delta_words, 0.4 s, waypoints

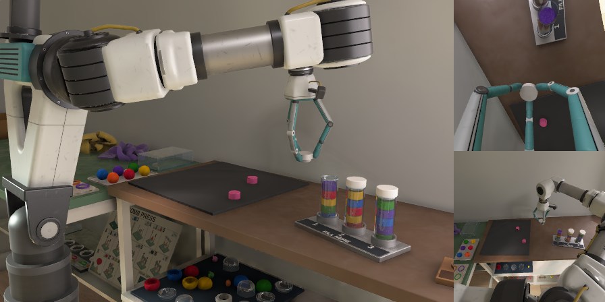R 194 257 1153, 9 99 11, -99 7 12, 36, tips 0 -25 199, 20 12 199, -22 13 199. Base. Camera 388, 0 21 98, 100 0 0

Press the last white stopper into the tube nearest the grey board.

R right 22 up 27 near 125 tipnear 1 close 14t500504499i493496498m505497499 B500500500
